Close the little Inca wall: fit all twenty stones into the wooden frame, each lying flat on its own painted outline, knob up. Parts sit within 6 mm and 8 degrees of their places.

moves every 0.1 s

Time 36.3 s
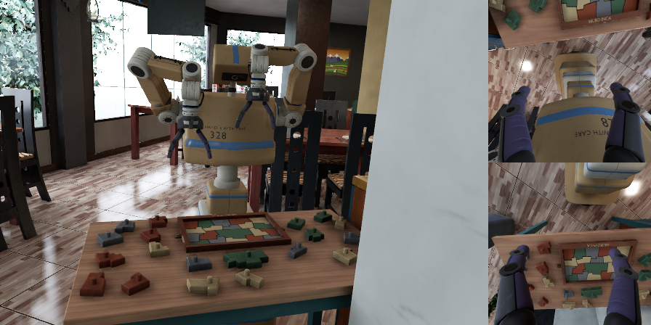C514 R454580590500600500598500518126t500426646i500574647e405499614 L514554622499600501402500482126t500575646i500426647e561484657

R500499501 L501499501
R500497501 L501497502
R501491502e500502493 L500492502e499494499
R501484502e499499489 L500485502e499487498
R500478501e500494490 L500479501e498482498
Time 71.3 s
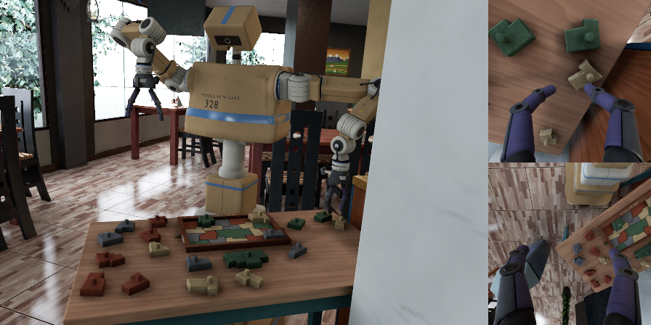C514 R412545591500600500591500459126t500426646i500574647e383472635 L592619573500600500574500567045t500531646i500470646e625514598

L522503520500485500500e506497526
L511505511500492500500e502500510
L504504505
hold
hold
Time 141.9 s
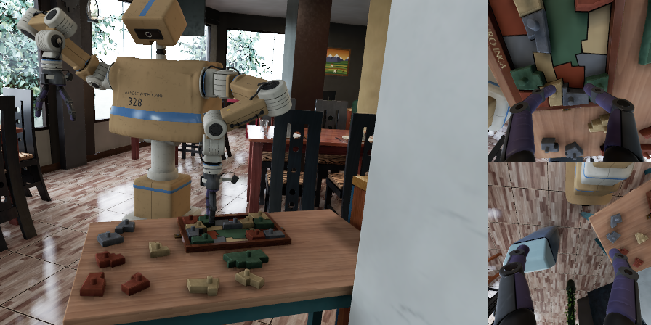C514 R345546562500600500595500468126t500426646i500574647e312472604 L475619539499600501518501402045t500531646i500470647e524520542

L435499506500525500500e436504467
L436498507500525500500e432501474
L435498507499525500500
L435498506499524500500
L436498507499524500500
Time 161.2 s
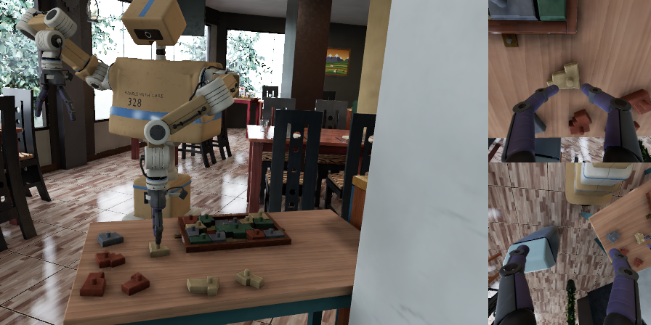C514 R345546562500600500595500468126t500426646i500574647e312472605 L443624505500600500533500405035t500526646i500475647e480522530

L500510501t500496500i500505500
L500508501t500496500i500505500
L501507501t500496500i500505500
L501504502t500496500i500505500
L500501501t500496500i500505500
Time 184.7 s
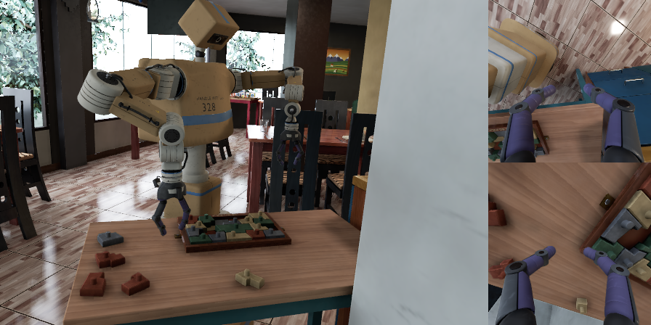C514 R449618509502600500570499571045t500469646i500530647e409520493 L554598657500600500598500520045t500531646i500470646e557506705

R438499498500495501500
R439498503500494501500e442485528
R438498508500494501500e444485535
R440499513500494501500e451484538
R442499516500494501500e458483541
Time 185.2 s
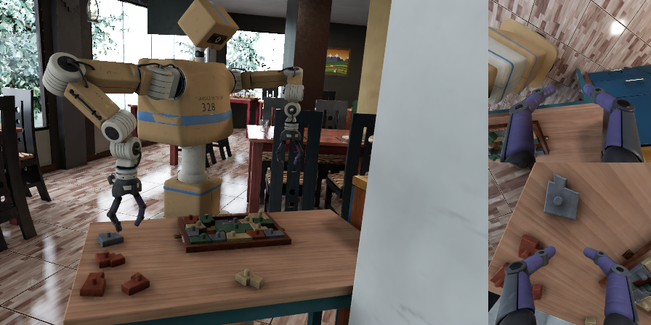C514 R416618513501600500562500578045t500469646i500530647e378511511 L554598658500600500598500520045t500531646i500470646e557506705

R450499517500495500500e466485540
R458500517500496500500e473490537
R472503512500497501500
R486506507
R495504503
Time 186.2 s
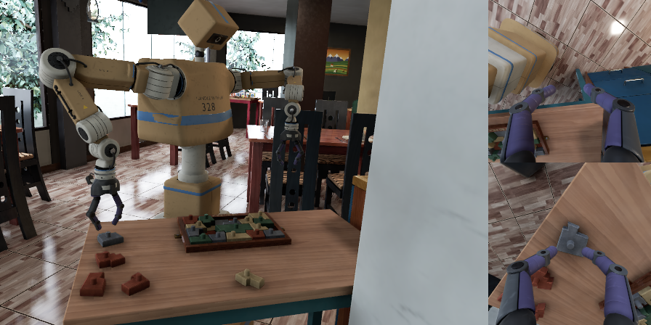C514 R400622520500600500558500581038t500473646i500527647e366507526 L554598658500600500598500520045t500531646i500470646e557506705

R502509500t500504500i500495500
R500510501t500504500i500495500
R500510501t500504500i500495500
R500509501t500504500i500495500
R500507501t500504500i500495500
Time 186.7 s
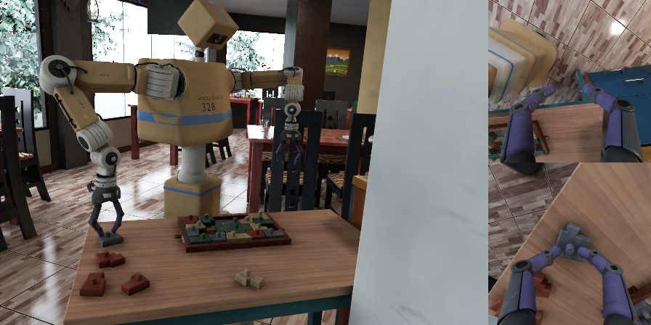C514 R401627520500600500558500581026t500478646i500521647e368512523 L554598658500600500598500520045t500531646i500470646e557506705

R499504501t500504500i500495500
R499502501t500504500i500495500
Rt500504500i500495500
Rt500504500i500495500
Rt500504500i500495500
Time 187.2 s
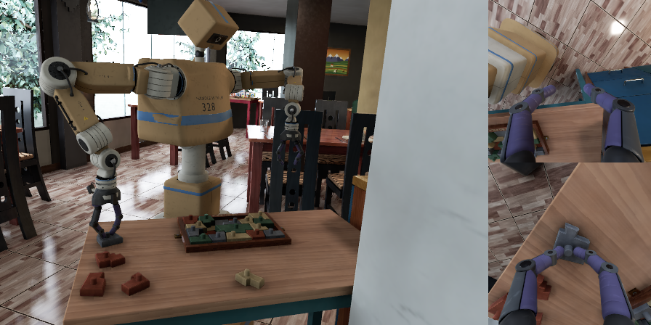C514 R401629520500600500558500581013t500484646i500513647e368513523 L555598658500600500598500520045t500531646i500470646e557506705

Rt500499500i500495500
Ri500495500
Rt500505498i500494497
R500499501t500512496i500489495
R500498501t500516494i500484492
R500494501i500483492
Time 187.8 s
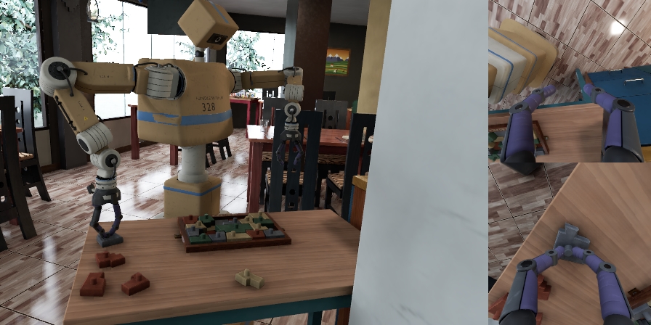C514 R401629520500600500558500581009t500485646i500510646e368513523 L554598657500600500598500520045t500531646i500470646e557506705

R500488501500499500500
R503479499500497500500i500482491e497486505
R509470497500494500500
R522472492500484500500
R537479487500474500500
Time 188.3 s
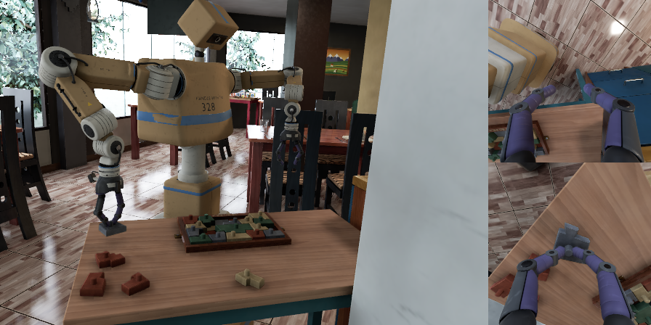C514 R406618517500600500547500588008t500486645i500510646e369506521 L554598658500600500598500520045t500531646i500470646e557506705

R550489485500467500500
R558495485500462499500
R560498489500460500500
R561499495499459500500
R563499503499459499500
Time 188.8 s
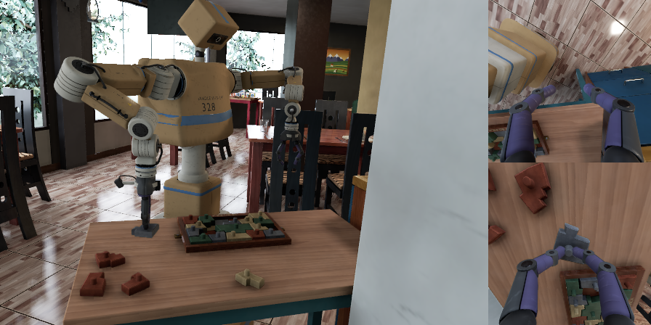C514 R436615510500600500478500597008t500486645i500510646e394514499 L555598657500600500598500520045t500531646i500470646e557506705

R563498510500459499500
R557498520500460500500e569517484
R555498531499459500500
R548497539499460499500
R543498549500459499500e578507508
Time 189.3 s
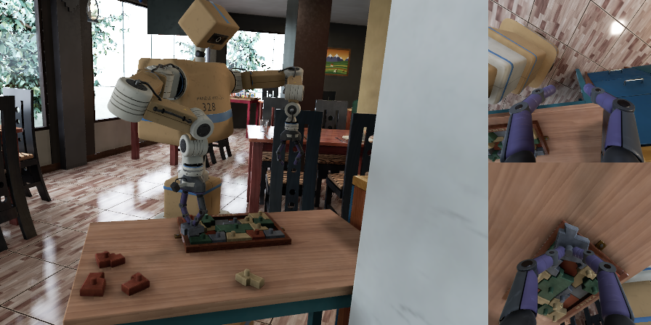C514 R468615521500600500415500553008t500486645i500510646e432524490 L555599657500600500598500520045t500531646i500470646e557506705

R534498554500460500500e582496517
R529498557500459500500e583490528
R522498558500460500500e573496536
R518498561500460500500e568498545
R512501556501465500500e555498547
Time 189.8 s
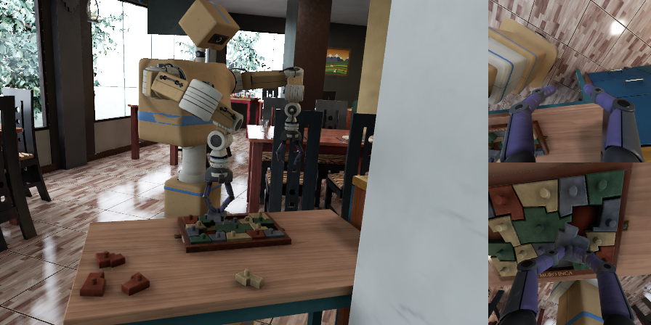C514 R484616551500600499402500480008t500486645i500510646e475522506 L555599658500600500598500520045t500531646i500470646e557506705

R508504548501470500500e541502544
R504507531501480500500
R501508516501489499500
R499505505
R499500501
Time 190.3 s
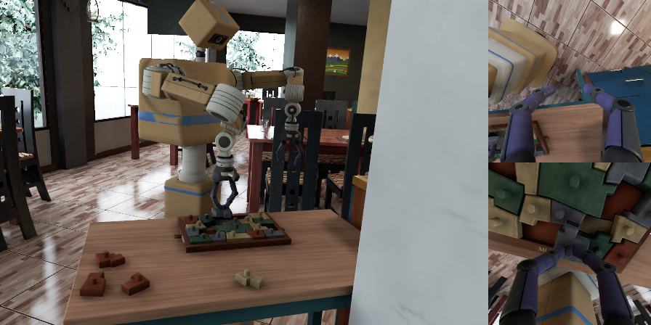C514 R488619566500600500414500448008t500486645i500510646e487525520 L555599658500600500598500520045t500531646i500470646e557506705

R499498500500500500500
hold
hold
R499499499499501501500
R499501498499502501500
R499503499499502501500
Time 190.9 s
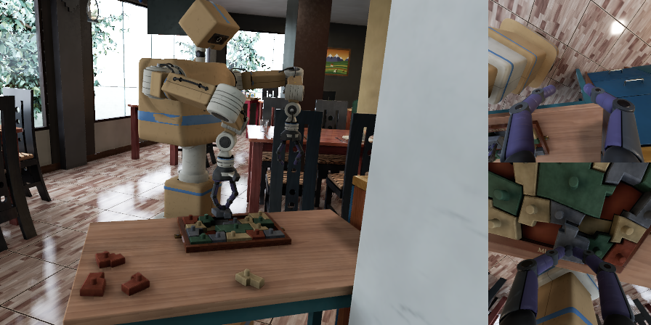C514 R488620566499600499414499450008t500486645i500510646e488525520 L555599658500600500598500520045t500531646i500470646e557506705

R498505499499501501500
R498509499
R499511500499500500500
R499510501
R498508501
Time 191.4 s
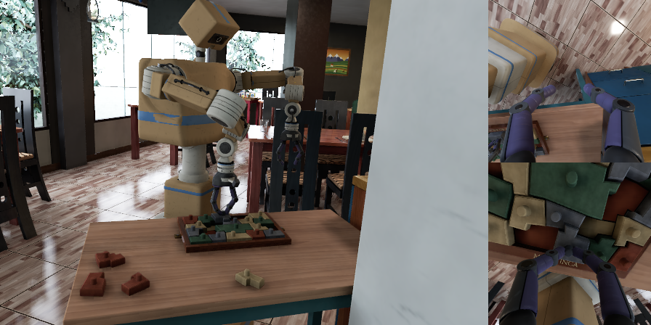C514 R487625566498600497413497450008t500486645i500510646e488529522 L555599658500600500598500520045t500531646i500470646e557506705

R498505501
R498502501
hold
R499500500
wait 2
Rt500506498i500490496
R499498500t500499500i500499500
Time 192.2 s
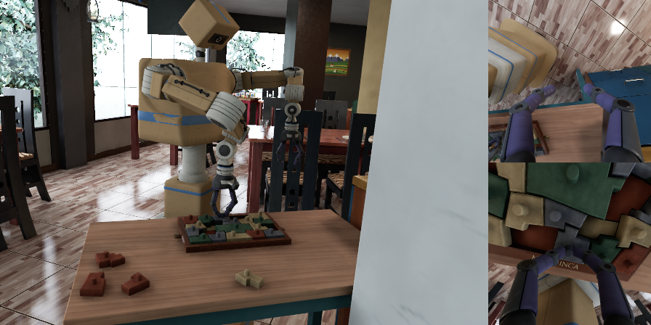C514 R487627566498600497413497450008t500486645i500511646e488531522 L555599658500600500598500520045t500531646i500470646e557506705

R499495500t500498500i500502500
R499490499t500496500i500504500
R498482497t500490500i500513500
R498477491t500484500i500519500
R497482478500501500500t500489500i500515500
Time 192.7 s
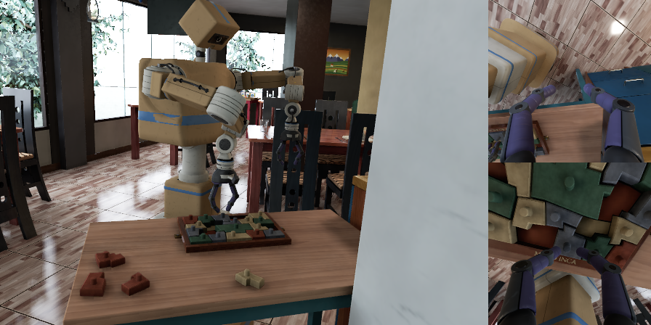C514 R487620564498600497413497450030t500475646i500522647e487526520 L555599658500600500598500520045t500531646i500470646e557506705

R496491462501502500500t500494500
R493497450501502500500
R490498442500502500500e451489457
R488498440500503499500e444489461
R486499440e441490467
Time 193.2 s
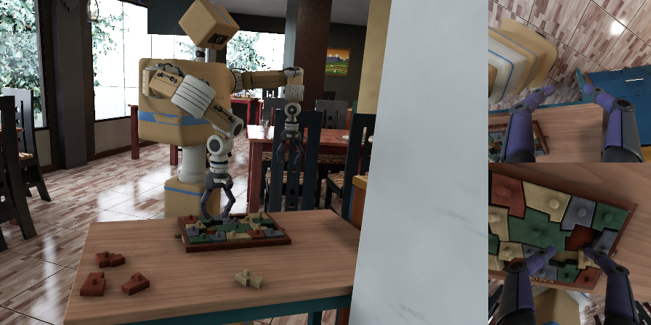C514 R483618537499600499411498454045t500469646i500530647e463520498 L555599658500600500598500520045t500531646i500470646e557506705

R483499440500502500500
R481499442500503500500
R479499443
R477499444499502500500
R475499445499503500500
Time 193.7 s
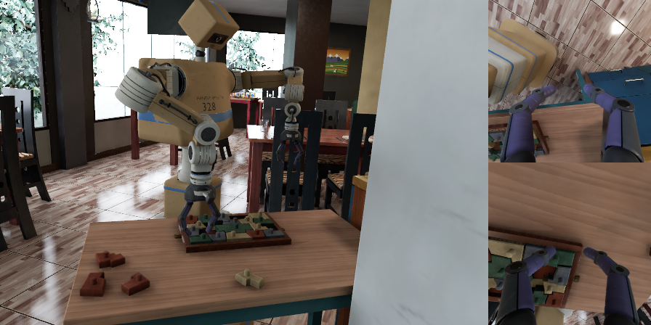C514 R472618508499600500409499458045t500469646i500530647e431517490 L555598658500600500598500520045t500531646i500470646e557506705

R473498447500502499500
R470498447500502499500
R468498448499502500500
R466499450499502500500
R466499453499502500500
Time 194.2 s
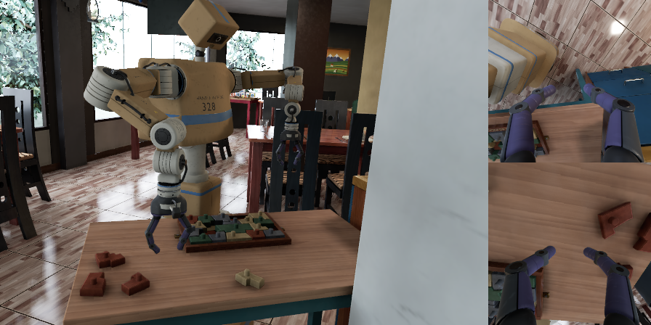C514 R454618476500600501407500463045t500469646i500530647e412517492 L554598657500600500598500520045t500531646i500470646e557506705

R467499457499502500500
R472500466499502500500
R482502479
R491504491
R496503497
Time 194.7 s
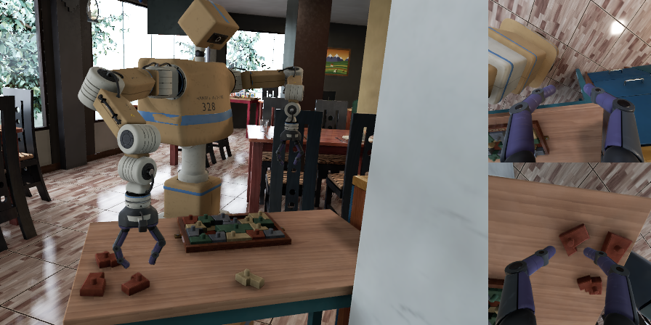C514 R441620460500600500406500465045t500469646i500530647e410518492 L554598657500600500598500520045t500531646i500470646e557506705

hold
hold
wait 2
R500498502
R501498503
hold
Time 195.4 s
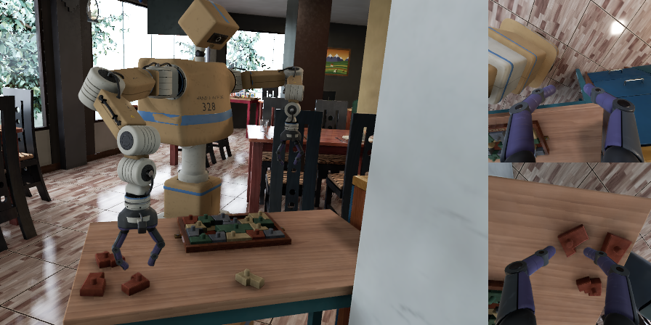C514 R441621460500600500406500465045t500469646i500530647e410518492 L554598657500600500598500520045t500531646i500470646e557506705

hold
hold
R499500501t500505500i500495500
R499503501
R499506501i500495500
R499509501t500504500i500495500
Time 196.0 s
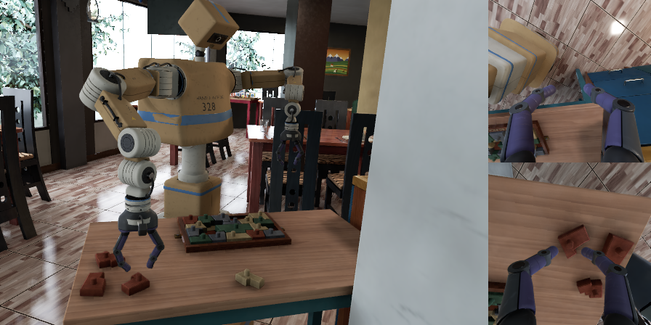C514 R441622460500600500406500465037t500473646i500527647e411519492 L554598657500600500598500520045t500531646i500470646e557506705

R499510501t500504500i500495500
R499510502t500504500i500495500
R500508502t500504500i500495500
R500506501t500504500i500495500
R499503501t500504500i500495500
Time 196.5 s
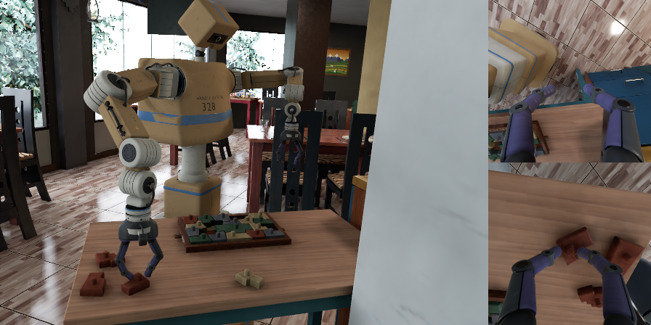C514 R441628460500600500406500465023t500480646i500519647e414520491 L554598657500600500598500520045t500531646i500470646e557506705

R499501501t500504500i500495500
Rt500504500i500495500
Rt500504500i500495500
Rt500499500i500495500
Rt500499500i500495500
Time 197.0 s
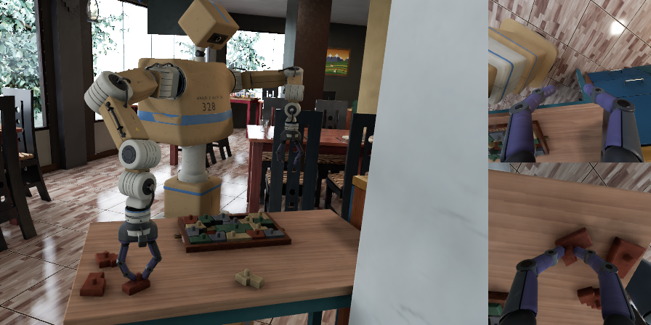C514 R441629460500600500406500465012t500484646i500513647e414521491 L555598658500600500598500520045t500531646i500470646e557506705

R500499501i500495500
Ri500495500
Ri500494500
R499498501t500503499i500497499
R499495501t500509497i500491495
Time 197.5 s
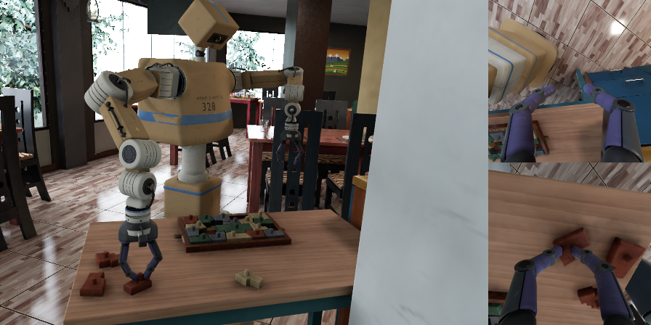C514 R441629460500600500406500465011t500481646i500508647e414521491 L555598657500600500598500520045t500531646i500470646e557506705

R500490502t500514495i500485492
R502479504t500514494i500481490
R505471508500498500500t500513495
R514470517500495500500i500480490
R524476527500492500500
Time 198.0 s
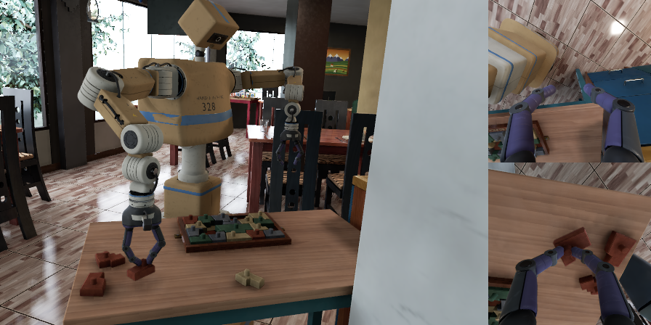C514 R443620463500600500407500463008t500484646i500509647e409518493 L554598657500600500598500520045t500531646i500470646e557506705

R533486537500489500500
R538494544501487500500
R539497545501487500500
R541498546501487500500
R539499546500487500500
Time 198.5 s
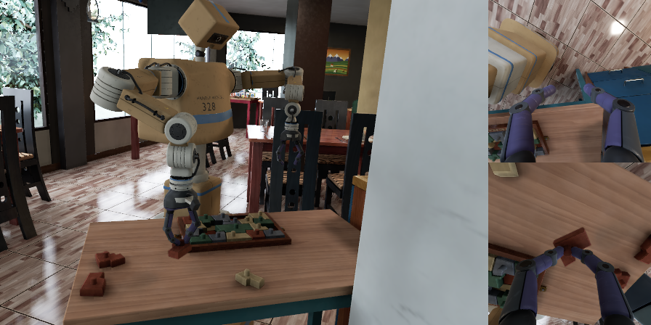C514 R463615483500600500418500443008t500484646i500508646e420517490 L555599657500600500598500520045t500531646i500470646e557506705

R540498546500486500500
R540498546501486500500e550500502
R541498547501486500500e553500506
R540498546500487500500e554502511
R540498546500487499500e555501516
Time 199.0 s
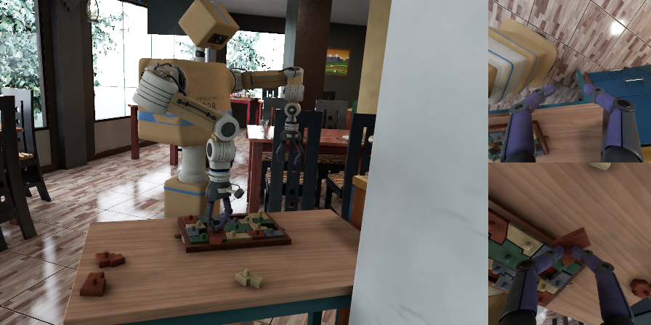C514 R489615510499600499437499422008t500484646i500508646e447518492 L555598657500600500598500520045t500531646i500470646e557506705

R539498545501487499500
R539497545501486500500
R540498546500486500500e553499532
R539498545500487500500
R540498545500487499500
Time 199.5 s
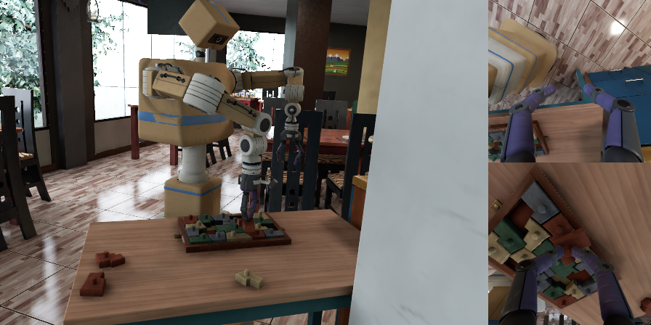C514 R512615534499600500459499409008t500484646i500508646e475518506 L555599658500600500598500520045t500531646i500470646e557506705

R539499544500487499500
R534501540500488499500
R527504532501490499500
R517507521501493499500
R507507509500497499500
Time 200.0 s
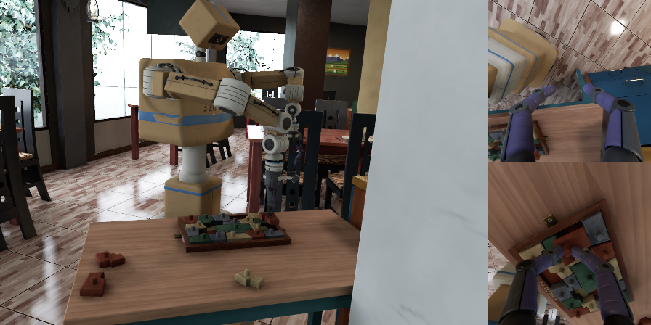C514 R529618553499600500478500402008t500484646i500508646e491521525 L555599658500600500598500520045t500531646i500470646e557506705

R502504503
hold
hold
hold
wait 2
R498499498
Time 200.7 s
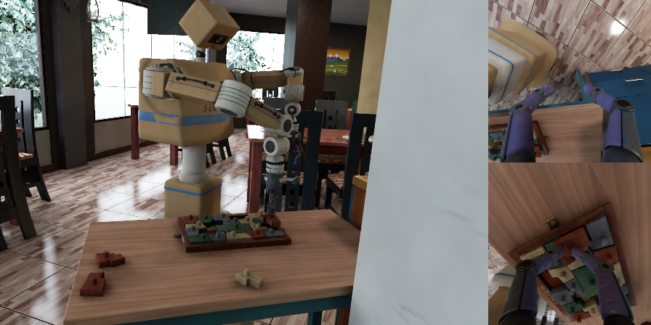C514 R530619554500600500479500402008t500484646i500508646e492522526 L555599658500600500598500520045t500531646i500470646e557506705

hold
hold
R498499498499499500500
R498500497498499500500
R498502498498499500500
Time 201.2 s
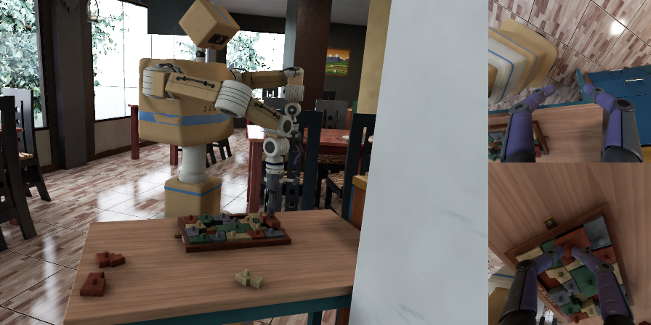C514 R530620552500600498480498402008t500484646i500508646e492522526 L555599658500600500598500520045t500531646i500470646e557506705

R498505499
R499509499
R499511499
R499510500500500500500
R499508500
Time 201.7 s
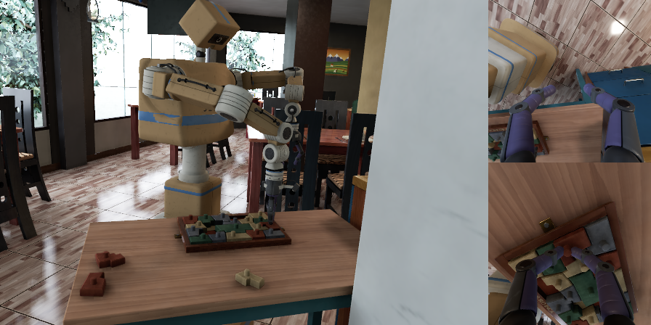C514 R530626552500600498480498402008t500484646i500508646e493525528 L555599658500600500598500520045t500531646i500470646e557506705

R499505500
R498502500
R499500500
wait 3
Rt500506498i500490496
R498498500t500499500i500499500
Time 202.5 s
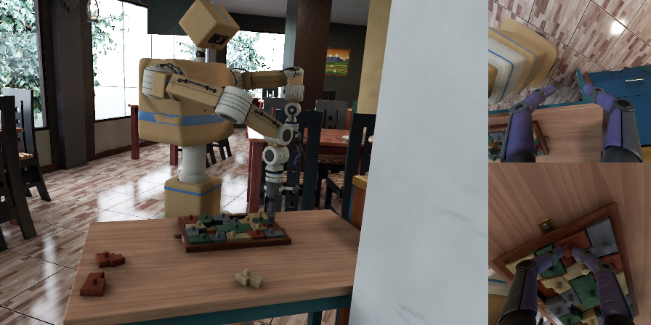C514 R530627552500600498480498402009t500484646i500509647e493527529 L555599658500600500598500520045t500531646i500470646e557506705

R498494500t500498500i500502500
R498489499t500496500i500504500
R496482497500502500500t500490499i500515499
R491477493500505500500t500483500i500521500
R480483483500511500500t500490500i500517500
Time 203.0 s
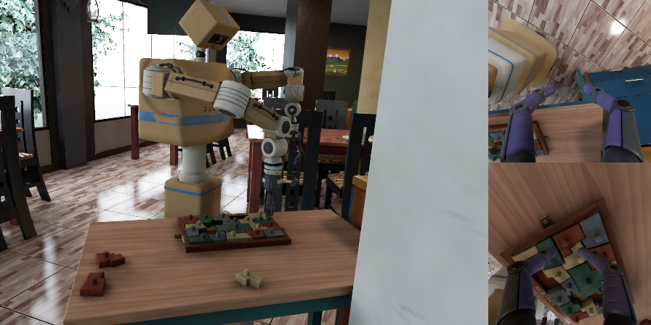C514 R527619550500600497475498403038t500469646i500524647e491522525 L555599658500600500598500520045t500531646i500470646e557506705

R468491472500519500500
R460497464501525500500t500501500
R454499459501528501500
R451499457500529501500
R452499458500529500500
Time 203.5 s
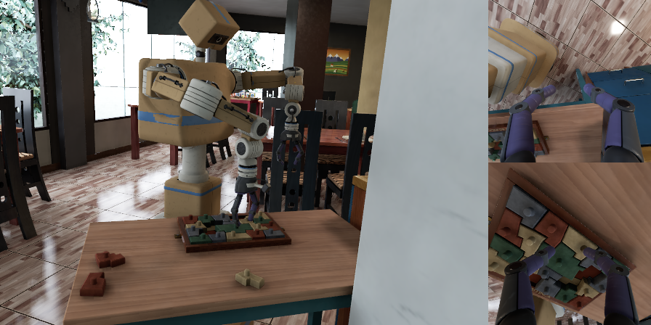C514 R504618530499600498432498427045t500469646i500530647e471522504 L555599658500600500598500520045t500531646i500470646e557506705

R451499457500530500500e446496467
R451499457500530500500e446495474
R452499458500529501500
R453499458500529500500
R453499459500529500500
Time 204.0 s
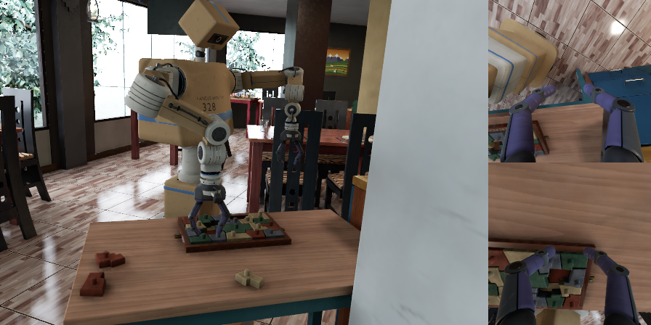C514 R477618507499600499403499476045t500469646i500530647e439520491 L555599658500600500598500520045t500531646i500470646e557506705

R451499458500530500500
R452499458500529500500
R453498458500529500500
R453498459500529500500
R453498459499529500500
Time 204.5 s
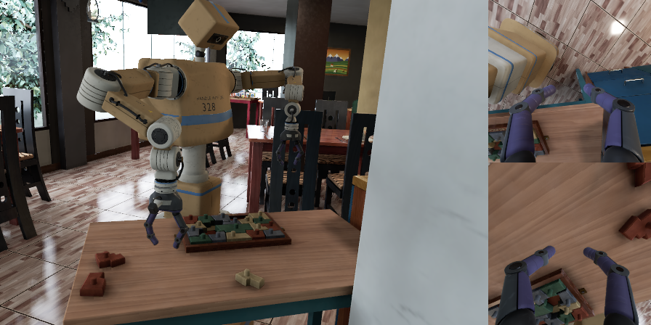C514 R450618484500600501405500531045t500469646i500530647e408518493 L554598657500600500598500520045t500531646i500470646e557506705

R454499459499529501500
R452499459500530501500
R454498460499529500500
R453498459499529500500
R458499463499526500500
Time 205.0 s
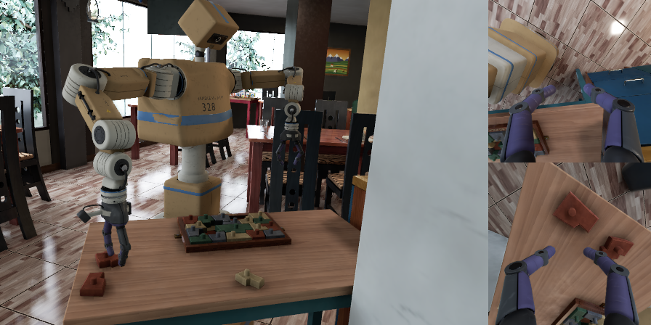C514 R423618462500600501436499577045t500469646i500530647e397517497 L554598657500600500598500520045t500531646i500470646e557506705

R465500470499522500500
R478503481499514500500
R489505491499507501500
R496503497
hold
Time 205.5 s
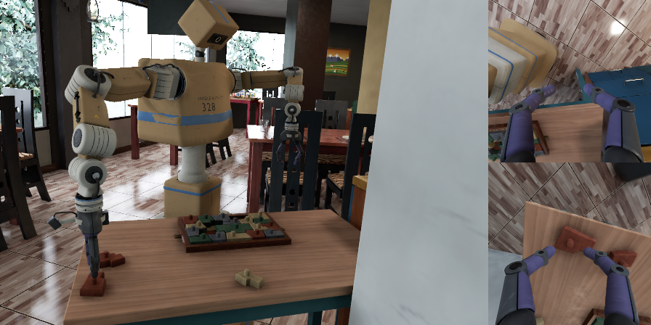C514 R415621454500600501452499588045t500469646i500530647e400518496 L555598657500600500598500520045t500531646i500470646e557506705

hold
hold
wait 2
R501498502
R501498503
hold
